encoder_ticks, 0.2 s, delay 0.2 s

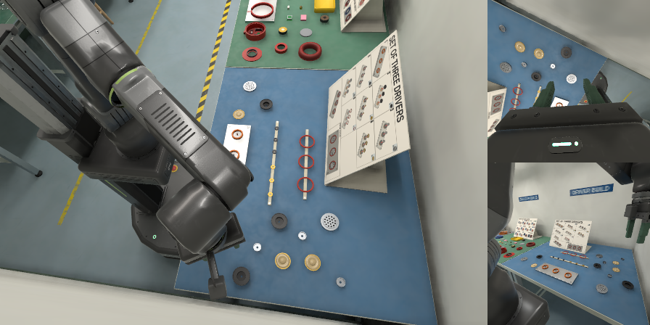R joints 36 33 78 0 69 25, 435 -354 263, 0 0 -100, -88 -48 0, 57. Torso joints 493. Base. Camera 551 -449 840, -14 46 -88, 99 13 -9
2458,2422,2935,2048,2836,2334,57,493,0,0,2048

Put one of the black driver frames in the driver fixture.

2463,2482,2936,2049,2777,2516,57,493,0,0,2048
